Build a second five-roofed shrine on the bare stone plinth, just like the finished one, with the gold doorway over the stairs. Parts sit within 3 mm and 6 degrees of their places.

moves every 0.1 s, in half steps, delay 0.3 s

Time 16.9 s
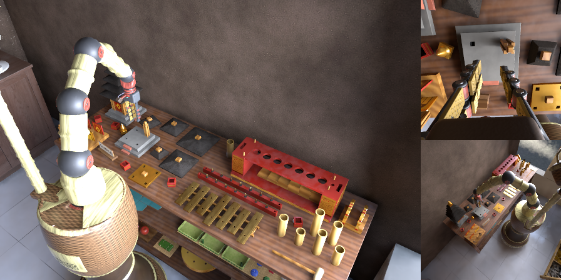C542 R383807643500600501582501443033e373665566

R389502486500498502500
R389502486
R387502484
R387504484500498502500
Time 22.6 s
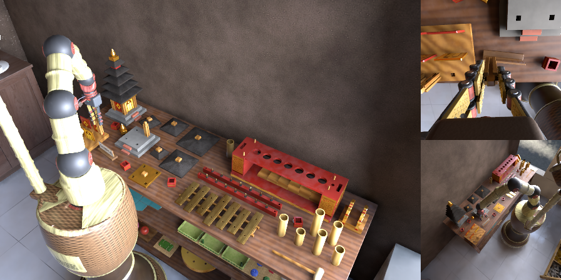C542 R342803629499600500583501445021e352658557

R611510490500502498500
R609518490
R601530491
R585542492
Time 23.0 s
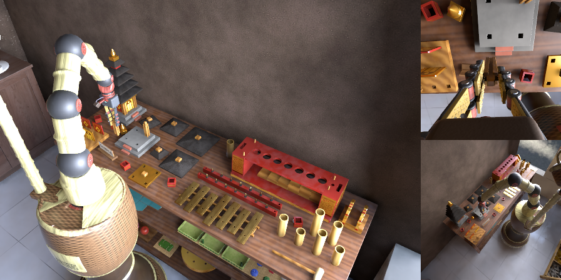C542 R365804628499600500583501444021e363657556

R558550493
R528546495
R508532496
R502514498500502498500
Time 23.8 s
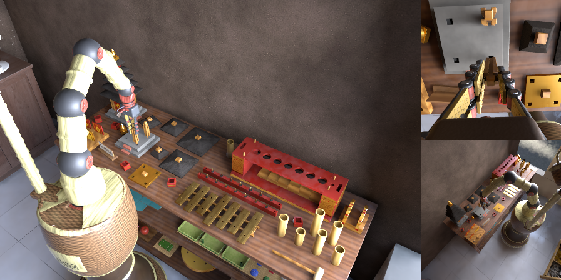C542 R386818626500600500582500443021e376665563

R500502498
R500506496
R500508496
R502506498502500500500
R502506498
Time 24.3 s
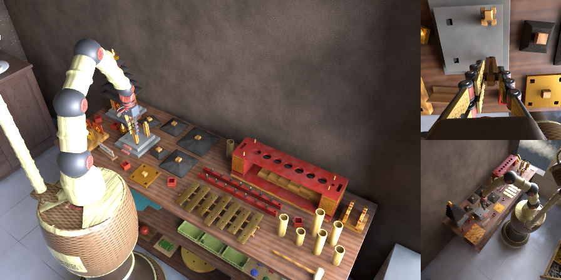C542 R386818626500600499582500443021e376665563

R500506498
R500506498
R500506498
R500506496
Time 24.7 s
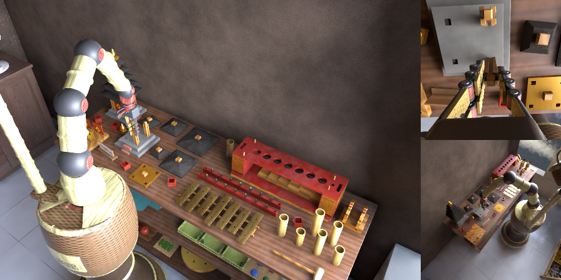C542 R386821626500600500582500443021e376667564

R500506498
R502506498
R502504498
hold
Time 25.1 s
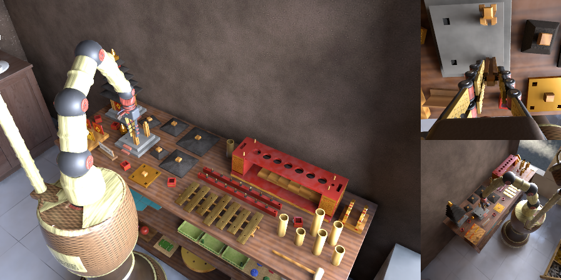C542 R386823626500600500582500443021e376668565

hold
R500500498500500500515
R500498498
hold
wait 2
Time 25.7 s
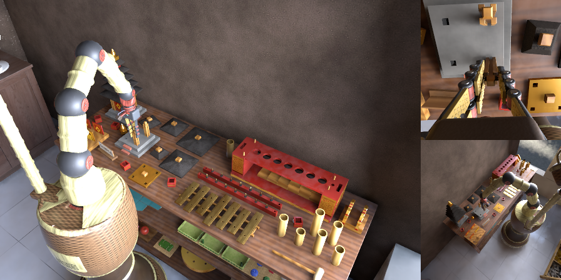C542 R386824626500600500582500443021e376669566

hold
hold
hold
hold
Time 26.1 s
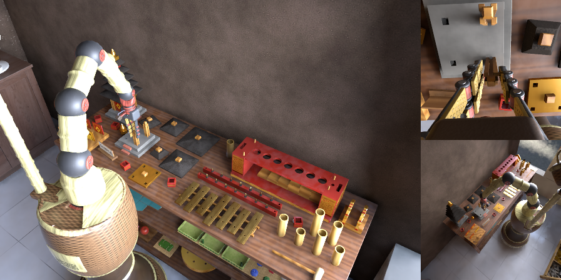C542 R386824626500600500582500443031e376669566

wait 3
R500464496500500500497
R500434496
R494422500
R482436499
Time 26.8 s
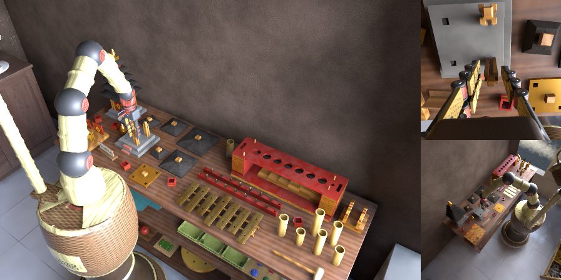C542 R386824626500600500582500443036e376669566

R452454506
R421472510
R399486513500498500500
R391492514
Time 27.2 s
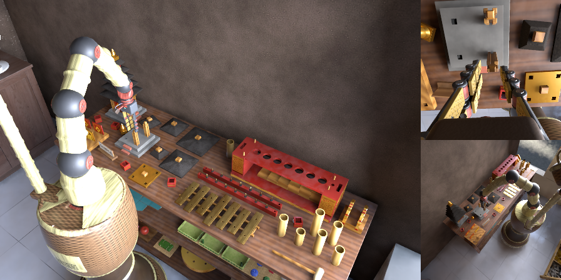C542 R385811626500600500582500443033e374661559

R389498512
R389500512
R389502512500498502500
R387502514
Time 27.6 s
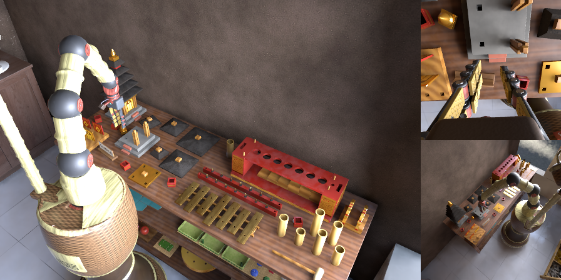C542 R365807629501600500582499443033e364660559

R387504514
R389504512
R389504512500498502500
R389504512
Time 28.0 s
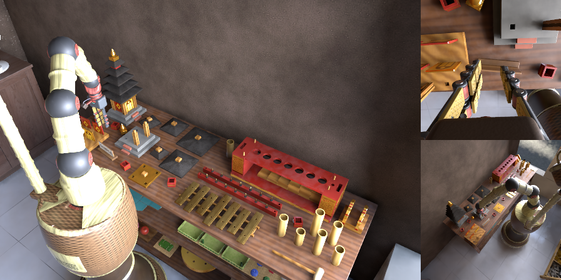C542 R339809633501600500583499444033e349663562

R389504512
R389504514502498502500
R391504514
R395502513
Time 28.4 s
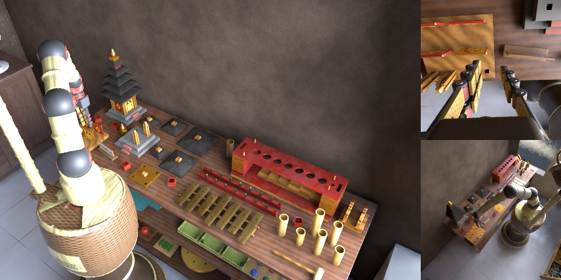C542 R318810635501600500583499445033e340667564

R415500510
R442500505
R472498501
hold
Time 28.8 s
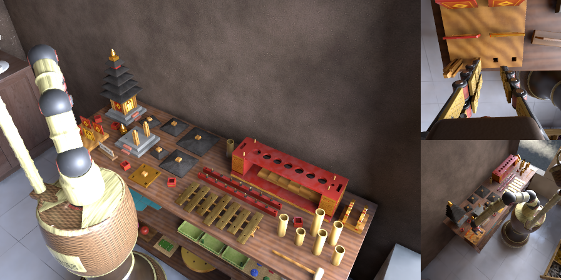C542 R295812639501600500584499445033e328673566

R502496498
R502496498500500502500
hold
hold
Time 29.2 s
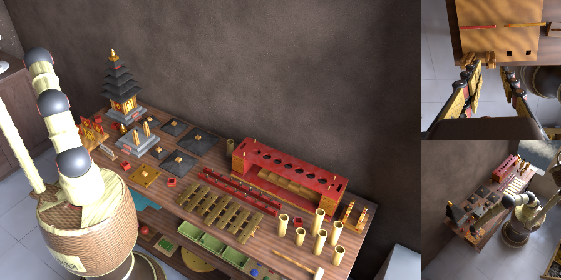C542 R287812640501600500584499446033e324675567

R500526498500498500500
R500554496500496500500
R502572496500496500500
R500562500
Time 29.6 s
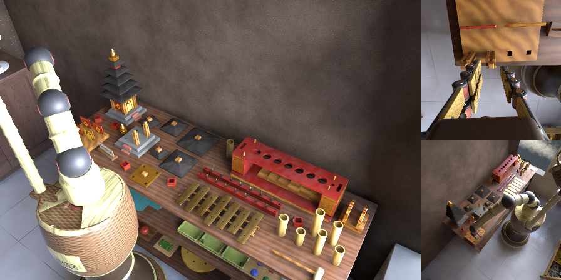C542 R287812640500600500584500446033e324675567

R502546498
R502528496
hold
R500500496
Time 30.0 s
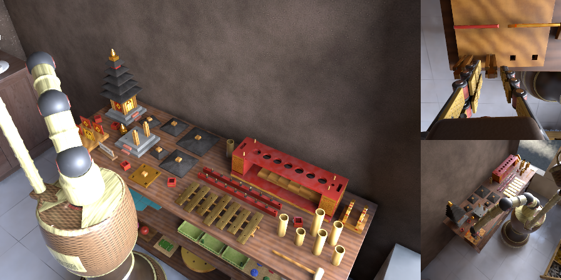C542 R286825640500600500585500447033e322683571

hold
hold
R502496498500500500479
hold
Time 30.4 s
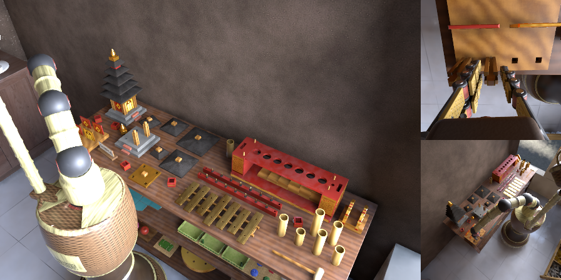C542 R287829640500600500585500447033e321685573

hold
hold
hold
hold
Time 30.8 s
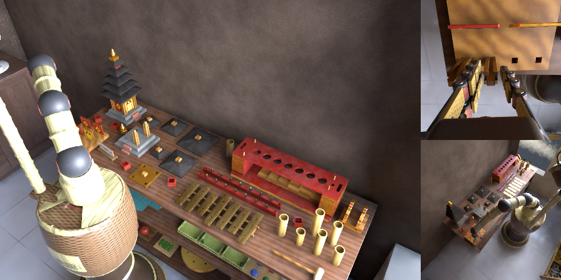C542 R287829640500600500585500447033e321686573

hold
hold
hold
hold
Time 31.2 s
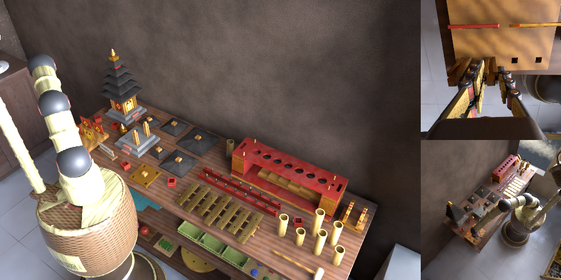C542 R287829640500600500585500447021e321686573

R500492498
R500476498
R502452498
R508424498
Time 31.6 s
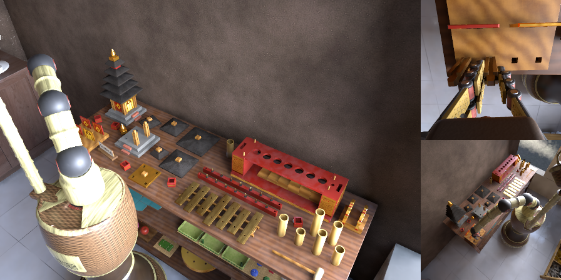C542 R287829640500600500585500447021e321686573

R516404499
R534398504
R556406507500502500500
R577426512
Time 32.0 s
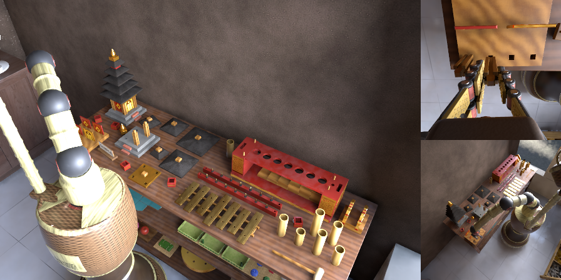C542 R287819640500600500585500447021e323680570

R593444515
R603464517498502498500
R609478518
R611492518500502498500
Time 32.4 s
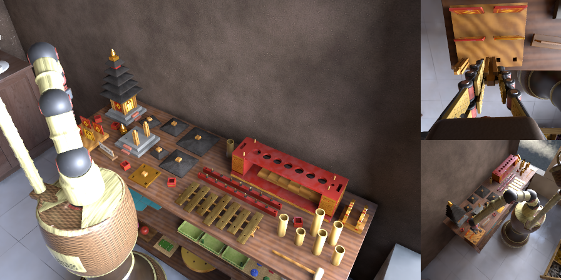C542 R300801642499600501585501447021e332668564

R611500518
R609504518500502498500
R609506518
R609508518500502500500
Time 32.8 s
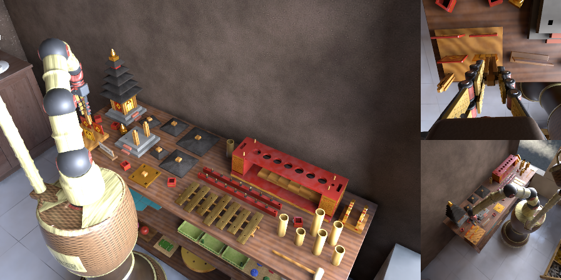C542 R322798646500600500584500446021e343665565

R611508516502502500500
R611510516502502498500
R609514516
R605524517500502498500
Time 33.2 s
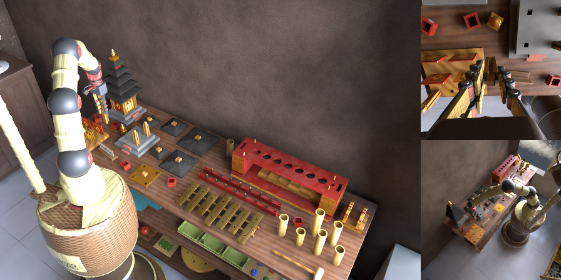C542 R345800651499600499583500445021e354666567

R601532517
R589544515
R574552510
R544552504
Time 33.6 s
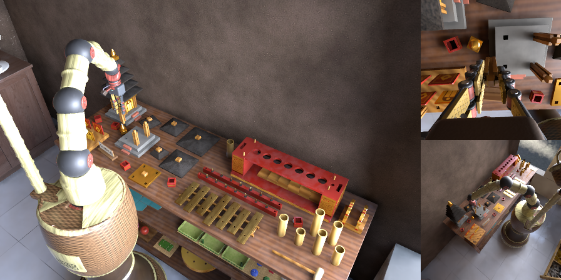C542 R368805655499600499582500443021e365669571

R518542501
R502522498
hold
hold
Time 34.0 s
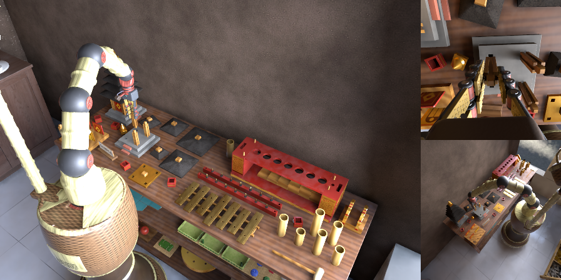C542 R381816657500600499582500443021e373677577

hold
R500498498500502500500
R498502500
R496504498500502500500
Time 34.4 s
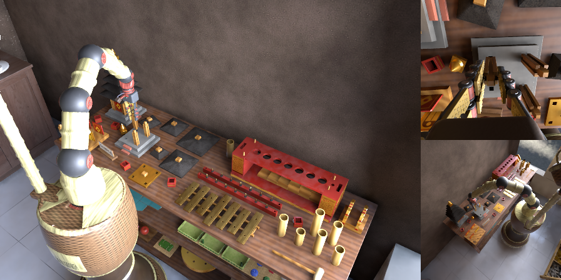C542 R381818657500600500582500443021e373679578

R498506498
R500506496
R500506496
R500506496
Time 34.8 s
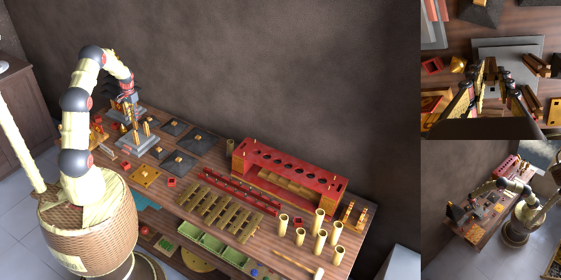C542 R380819657500600500582500442021e372680578

R500506498
R500506498
R500506498
R500506498
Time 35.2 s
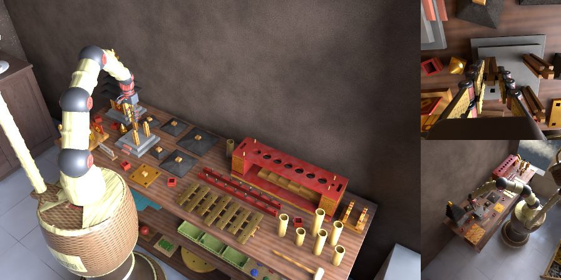C542 R380821657500600500582500442021e372681579

R502506498
R502506498
hold
hold
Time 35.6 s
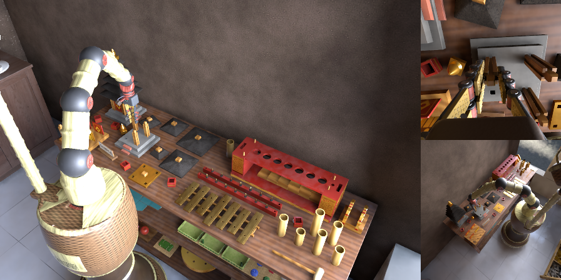C542 R380823657500600500582499442021e372682580

R500496498
hold
hold
hold
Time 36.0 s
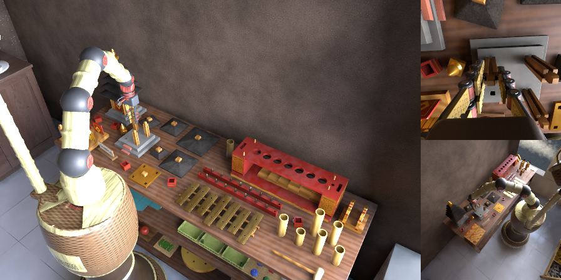C542 R380824657500600500582500442021e373683580

hold
hold
R500496496502500502515
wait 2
R500496498500500500500
hold
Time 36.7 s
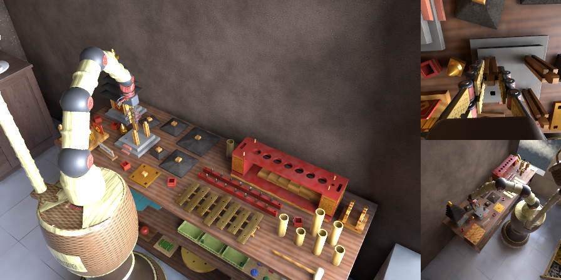C542 R380824657500600500582500442021e373682580

hold
hold
hold
hold
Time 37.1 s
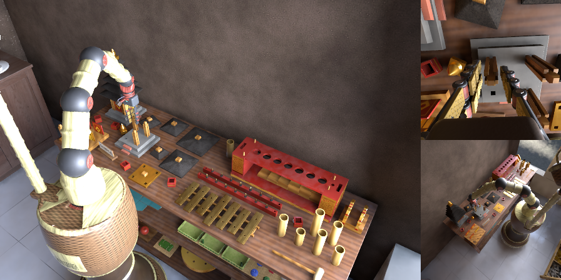C542 R380824657500600500582500442036e373682580

hold
R500466498500500500497
R500436498
R496422498
R486436493
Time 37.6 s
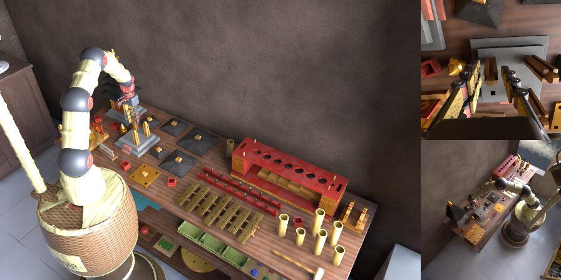C542 R380824657500600500582500442036e373682580

R458456494
R428472492
R406484489
R396488489
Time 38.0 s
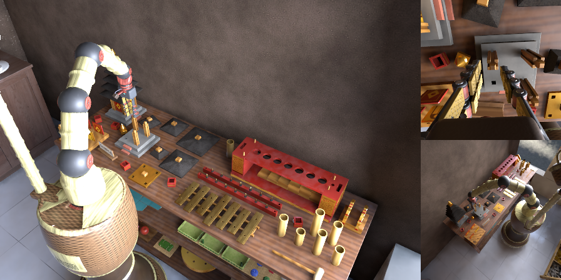C542 R378810657500600501582500442033e371675575

R393494486500498500500
R395500487
R395502487500498502500
R394502489
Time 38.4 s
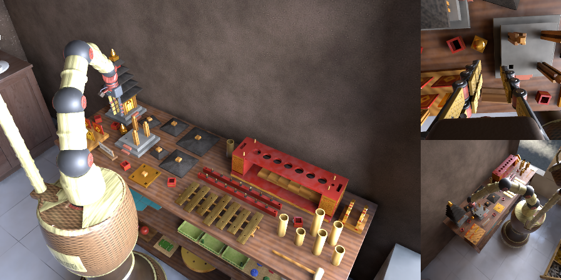C542 R358807655501600500582500442033e362672573

R393502486
R393502486
R393502486500498502500
R394502489
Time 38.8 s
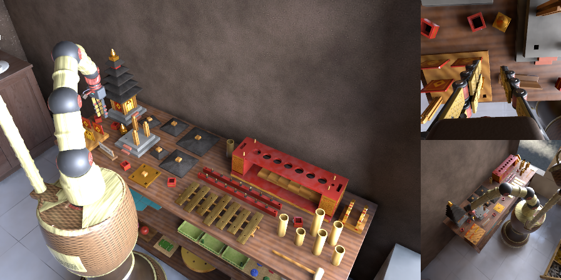C542 R336808653501600500582500443033e351672572

R394502489
R392504488500498502500
R392502488
R393502486
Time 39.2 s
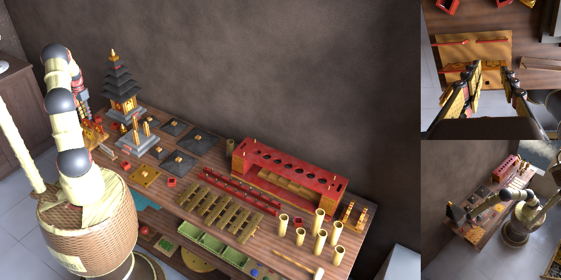C542 R313810651500600500583499444033e339674572

R397502487
R402502489
R420500490
R444498493502498502500
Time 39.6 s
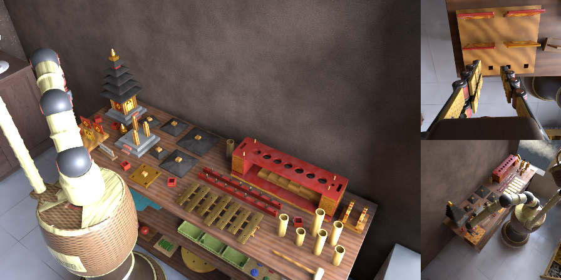C542 R290811649500600500583499445033e328678571

R472496495
hold
R502496498500500500500
hold
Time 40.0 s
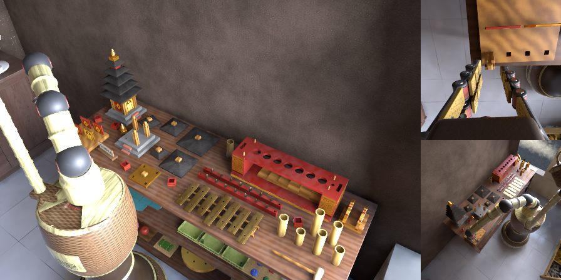C542 R275812647500600500584500446033e319683571

hold
R500524496
R502552494500498500500
R502572494
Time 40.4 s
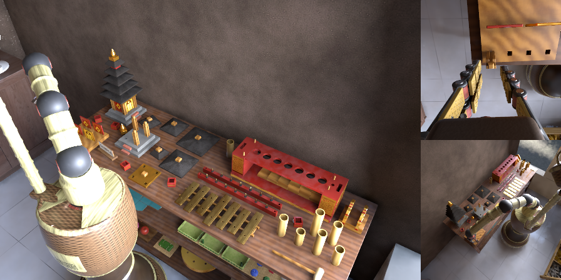C542 R275812647500600500584500446033e318683571

R500564500
R500546498
R502526496
R502510496
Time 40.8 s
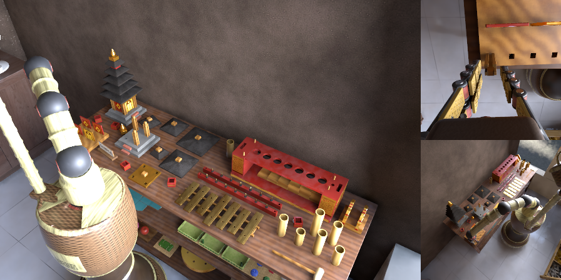C542 R275823647501600499584499446033e317689574

hold
hold
hold
R500496498500500502479
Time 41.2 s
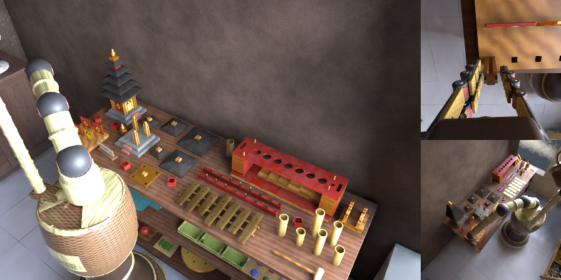C542 R275829647500600500584499446033e316693575

hold
hold
hold
hold
hold
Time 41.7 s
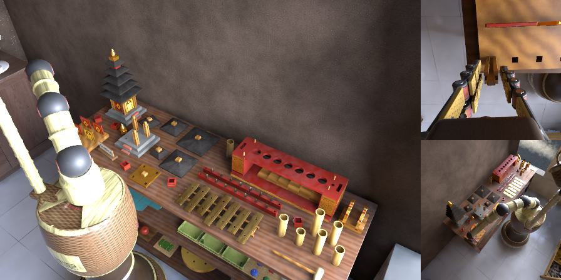C542 R275829647500600500584500446031e316693576

hold
hold
hold
hold
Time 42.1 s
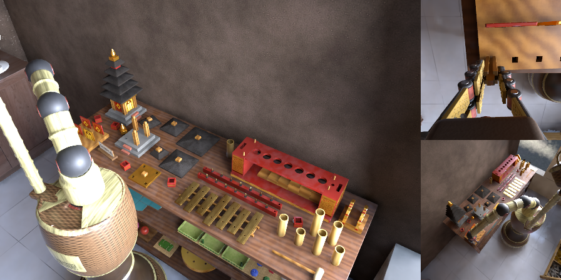C542 R275829647500600500584500446021e316693576

R502484496
R502466496
R506440498
R516418497
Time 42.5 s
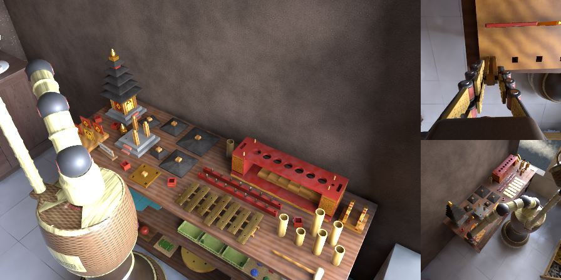C542 R275829647500600500584500446021e316693576

R536408496
R561414491
R581432490
R595446489498502498500
